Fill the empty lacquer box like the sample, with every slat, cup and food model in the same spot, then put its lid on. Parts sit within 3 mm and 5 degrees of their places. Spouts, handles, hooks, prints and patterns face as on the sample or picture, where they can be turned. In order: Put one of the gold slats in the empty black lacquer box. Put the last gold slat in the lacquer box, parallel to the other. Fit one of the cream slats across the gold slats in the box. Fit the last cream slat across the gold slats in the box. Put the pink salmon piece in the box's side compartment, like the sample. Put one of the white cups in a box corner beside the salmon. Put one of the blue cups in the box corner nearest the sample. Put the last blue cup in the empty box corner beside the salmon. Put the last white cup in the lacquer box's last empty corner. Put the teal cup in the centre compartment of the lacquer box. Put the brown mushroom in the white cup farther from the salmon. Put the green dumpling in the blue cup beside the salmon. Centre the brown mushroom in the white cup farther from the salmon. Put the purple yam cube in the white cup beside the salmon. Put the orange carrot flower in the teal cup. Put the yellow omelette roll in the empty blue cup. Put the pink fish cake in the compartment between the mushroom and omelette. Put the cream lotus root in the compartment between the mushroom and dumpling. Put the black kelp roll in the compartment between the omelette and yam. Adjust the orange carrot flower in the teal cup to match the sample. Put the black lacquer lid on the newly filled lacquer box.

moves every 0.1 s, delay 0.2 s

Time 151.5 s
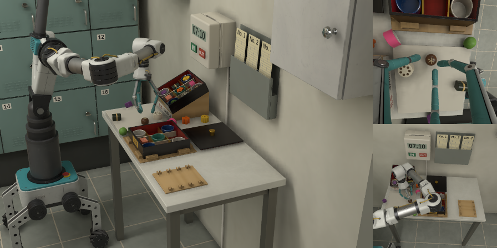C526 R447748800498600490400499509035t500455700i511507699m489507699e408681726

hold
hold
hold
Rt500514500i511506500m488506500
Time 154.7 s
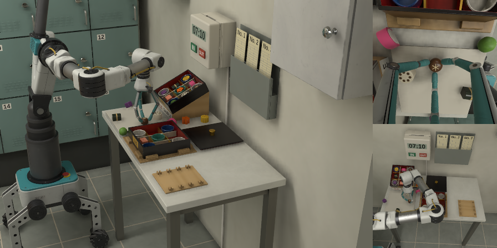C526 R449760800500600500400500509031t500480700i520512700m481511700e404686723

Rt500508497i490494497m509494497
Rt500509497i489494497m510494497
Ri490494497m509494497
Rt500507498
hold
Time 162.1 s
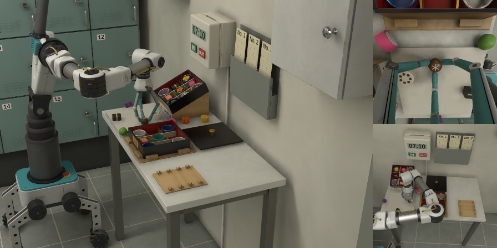C526 R449760800500600499401500514029t500480699i519511699m482510699e405687723

Rm507496498
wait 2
R499497501
R499494501
R499489501
R500483499
R504473493i495497499m505498499
R510464484t500504499i495498499m505497499
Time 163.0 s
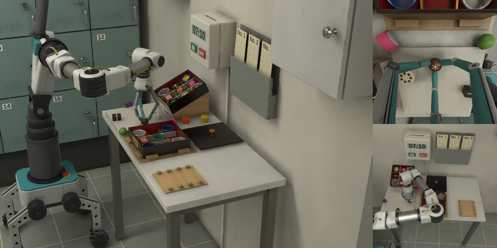C526 R449759800500600499401500514024t500482699i516509698m484509698e405687723

R519463471t500505499i495497499m506497499
R527468459t500497502i504502503m497502503
R529479456t500499502i502501503m498501503
R521489468t500501502i501501503m500500503
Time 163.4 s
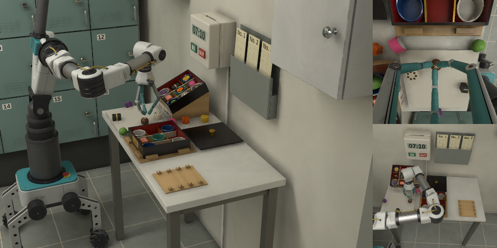C526 R452750796500600499401500514008t500488697i508505696m492505697e403686722

R510495483i497498500m504498500
Rt500505500i496498500m505497500
Rt500505500i496498500m505497500
Rt500505500i496498500m504497500
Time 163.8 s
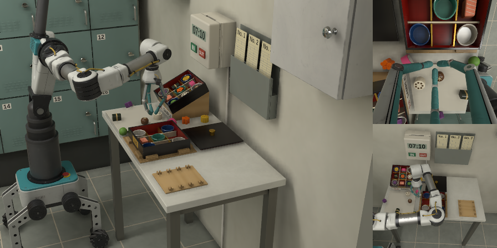C526 R459745784500600500401500514010t500488700i510506700m491505700e400687720

R498497501t500505500i496498500m504498500
R498491502t500505500i496498500
R495486506500502500500t500506497i493496497m508495496
R486487519500508500500t500506497i493496497m508494496
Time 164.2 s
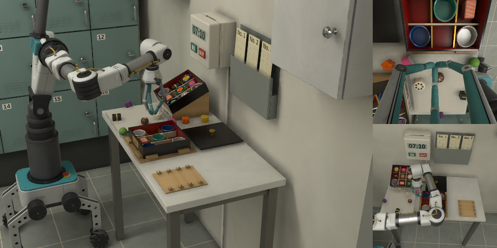C526 R460745784500600499401500514000t500494700i506504700m495503700e400687720

R477494533500514500500t500506498i493496497
R470508541500519500500
R470520541501520500500
R477525530501515500500
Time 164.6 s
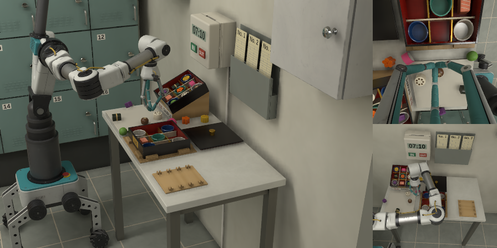C526 R457742788500600499402500521000t500495699i505503700m496503700e401686721

R486522518501509500500
R493514508
Rt500505498m507496497
hold
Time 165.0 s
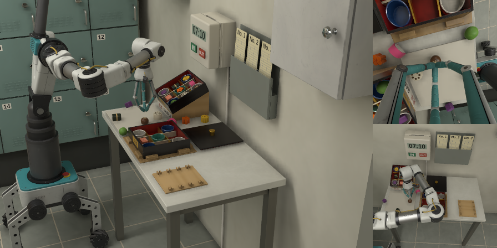C526 R449748799500600500407500538000t500495700i505503700m496503700e404686723

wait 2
Rt500504498i495497498m506496498
Rt500488503i508504503m492504503
Rt500462507i535520507m464521507
Rt500427504i551529506m447531506
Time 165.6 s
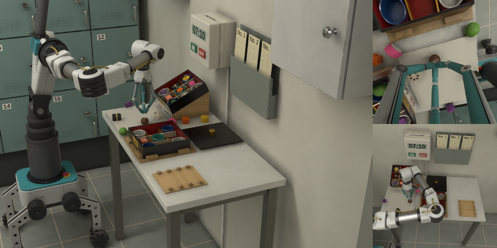C526 R449750800500600500408500539000t500494700i506503700m495503700e404686723

Rt500436499i553531499m444532499
Rt500458494i543525493m456525493
Rt500479494i527516493m474515492
hold
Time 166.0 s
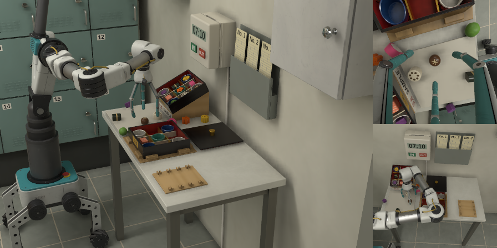C526 R449750800500600500408500539140t500418704i563536705m435538706e404686723

Rm496502498
Rt500502499i497499499m503498499
Rt500512503i486492504m514492504
Rt500523506i480488506m520488506
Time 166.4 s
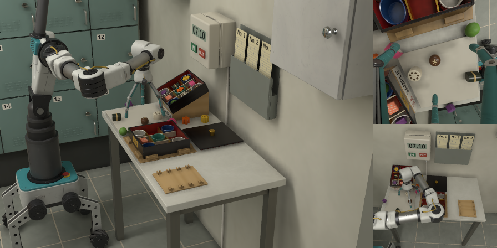C526 R449750800500600500408500539175t500404699i583548700m417548699e404686723

Rt500523505i480488505m520488505
Rt500523503i480488503m520488503
Rt500520502i482490502m519489502
Rt500518500i485491500m516491500
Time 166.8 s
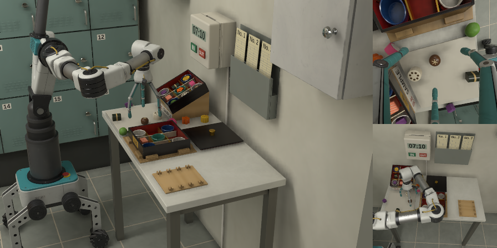C526 R449750800500600500408500539133t500426705i563536705m437536705e404686723

Rt500513499i489494499m511494499
Rt500509498i492496498m508496498
Rt500509498i493496498m507496498
Rt500509498i493496498m507496498
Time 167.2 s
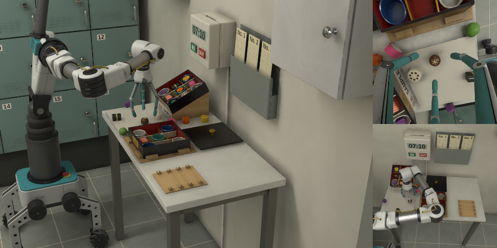C526 R449750800500600500408500539084t500451705i542524706m459524705e404686723

Rt500509497i494496497m506496497
Rt500508497i494496497m506496497
Rt500506497i494497497m505497497
hold
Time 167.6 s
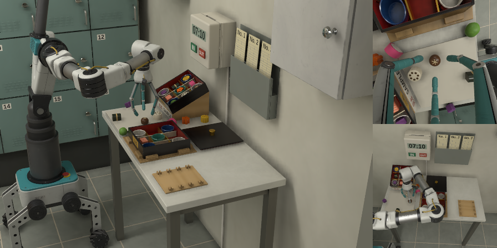C526 R449750800500600500408500539062t500463702i533519703m468519703e404686723

Rt500493491i505503490m495503490
Rt500498476i502500476m499501476
Rt500504470i498498470m502499470
Rt500507482i496497483m504497483
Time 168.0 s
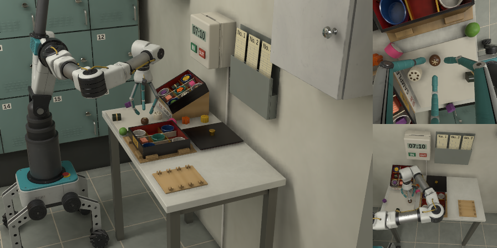C526 R449750800500600500408500539052t500467697i528516697m472516697e404686723

Rt500505498i494497497m506497497
Rt500500498i500500497m500500497
Rt500502497i497499497m503498497
Rt500510493i489494493m511493493
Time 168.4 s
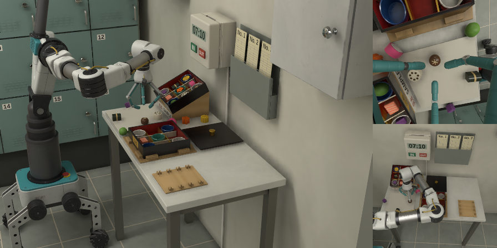C526 R449750800500600500408500539043t500472671i524514671m476514671e404686723

Rt500500499i500500499m500500499
Ri504502500
hold
hold
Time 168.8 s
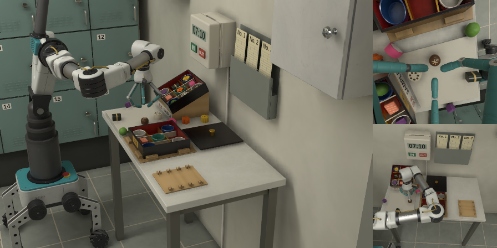C526 R449750800500600500408500539033t500476667i519511667m481511666e404686723

Rm499501500
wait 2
R499505501500501500500
R499513501
R499525501500503500500
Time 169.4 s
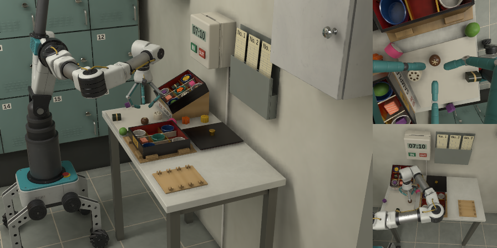C526 R449750800500600500408500539042t500472667i523513667m477514667e404686723

R498534501499504500500
R498538501
R498535501500502499500
R499527501
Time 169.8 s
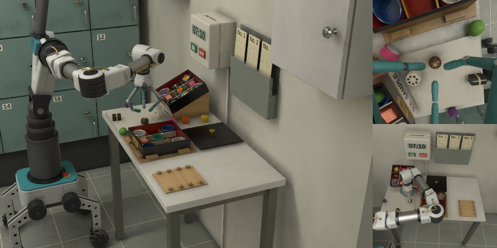C526 R449757800500600500409500541042t500472667i523513667m476514667e404687723

R499518501500501499500
R499510501
R499504501
hold
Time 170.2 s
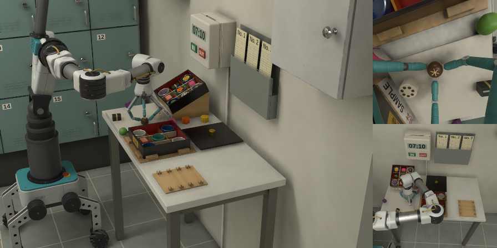C526 R449767800500600500410500543042t500472667i523513667m476514667e404689723

hold
hold
Rt500505500i496498500m504497500
hold
Rt500505500i496498500m504498500
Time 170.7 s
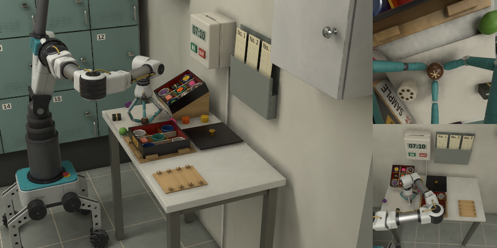C526 R449768800500600500410500544039t500474667i523513667m477513667e405689723

Rt500505500i496498500m504498500
Rt500500499i501500500m501500500
Rt500504498i495497498m505497498
Ri495497497
hold
Ri495497498
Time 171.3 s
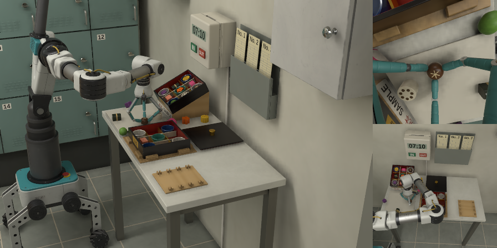C526 R449768800500600500410500544030t500479667i519511667m481511667e405689723

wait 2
R499497500
R499494500
R499489500
R500482500m505497497
R504472494t500504498i494497497m506497497
R510464485t500505498i493496497m507497497
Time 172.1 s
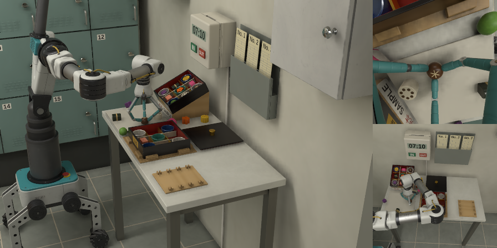C526 R449767800500600500410500544030t500479667i519511667m482510667e404689723

R519463470500499500500i492496496m507496496
R528469457t500506498i491496496m508496496
R534478448t500506497i490495495m509495495
R538486444500499500500m510495495
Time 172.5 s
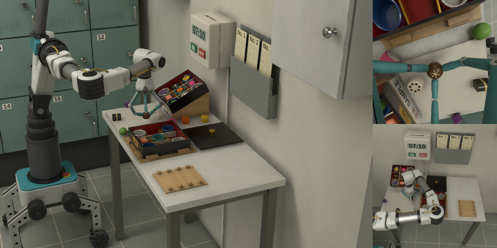C526 R452758796500600500410501543029t500480667i519511667m482510667e402688722

R539492442t500507496i489494494m511494494
R539495441
R539497440499498499500t500508496i487493493m512493493
R539497440
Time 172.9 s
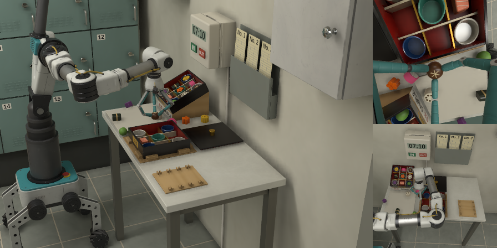C526 R463752779500600500409500542029t500480666i519511667m482510667e397689719

R539498440i486493492m514493492
R539500442499499499500
R536505446
R531511453
